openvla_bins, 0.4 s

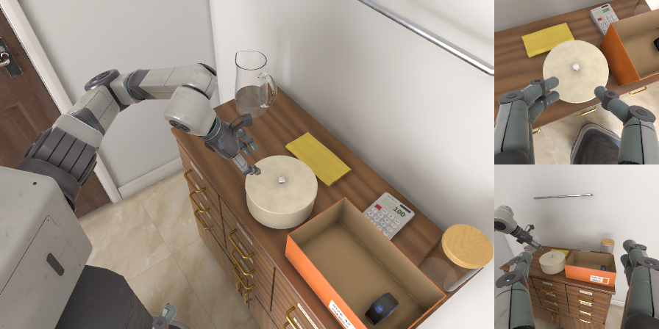R -52 242 473, 64 -57 52, 77 48 -41, 126, tips 0 -75 146, 12 74 147, -12 74 147. L 13 -13 912, 58 40 71, 21 77 -61, 50, tips 0 34 145, 12 -33 146, -12 -33 146. Camera 924, -2 -62 -79

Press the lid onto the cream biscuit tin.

done
